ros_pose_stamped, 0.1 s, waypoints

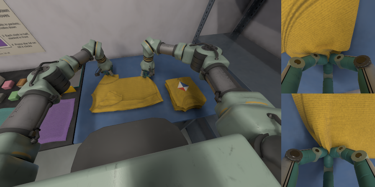R 616 -166 13, 6 0 -100, 50 87 3, 0, tips 0 -10 143, 6 6 143, -5 4 142. L 695 92 12, 19 -12 -97, 7 99 -11, 0, tips 0 9 142, 5 -5 142, -6 -4 142. Base. Head -12 54. Camera 97 -15 551, 57 -12 -82, -20 -98 0
right_pose: {position: {x: 0.6163, y: -0.1662, z: 0.0127}, orientation: {x: 0.257, y: 0.966, z: 0.009, w: 0.027}}
right_gripper: {position: 0.0002}
right_thumb: {thumb_x: 0.0000, thumb_y: -0.0096, thumb_z: 0.1428}
right_index: {index_x: 0.0061, index_y: 0.0056, index_z: 0.1427}
right_middle: {middle_x: -0.0052, middle_y: 0.0037, middle_z: 0.1419}
left_pose: {position: {x: 0.6947, y: 0.0918, z: 0.0122}, orientation: {x: 0.030, y: 0.993, z: -0.058, w: 0.100}}
left_gripper: {position: 0.0000}
left_thumb: {thumb_x: 0.0000, thumb_y: 0.0089, thumb_z: 0.1420}
left_index: {index_x: 0.0050, index_y: -0.0054, index_z: 0.1415}
left_middle: {middle_x: -0.0058, middle_y: -0.0036, middle_z: 0.1424}
base: {forward: 0.0000, left: 0.0000, turn_left: 0.000}
head: {pan: -0.202, tilt: 0.950}

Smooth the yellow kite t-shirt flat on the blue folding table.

right_pose: {position: {x: 0.6137, y: -0.1634, z: 0.0080}, orientation: {x: 0.251, y: 0.968, z: 0.010, w: 0.026}}
right_gripper: {position: 0.0144}
right_thumb: {thumb_x: 0.0000, thumb_y: 0.0084, thumb_z: 0.1318}
right_index: {index_x: -0.0159, index_y: -0.0094, index_z: 0.1237}
right_middle: {middle_x: 0.0169, middle_y: -0.0091, middle_z: 0.1239}
left_pose: {position: {x: 0.6920, y: 0.0933, z: 0.0065}, orientation: {x: 0.030, y: 0.993, z: -0.058, w: 0.097}}
left_gripper: {position: 0.0126}
left_thumb: {thumb_x: 0.0000, thumb_y: -0.0076, thumb_z: 0.1322}
left_index: {index_x: -0.0144, index_y: 0.0089, index_z: 0.1247}
left_middle: {middle_x: 0.0163, middle_y: 0.0091, middle_z: 0.1234}
base: {forward: -0.0003, left: 0.0000, turn_left: 0.000}
head: {pan: -0.204, tilt: 0.950}
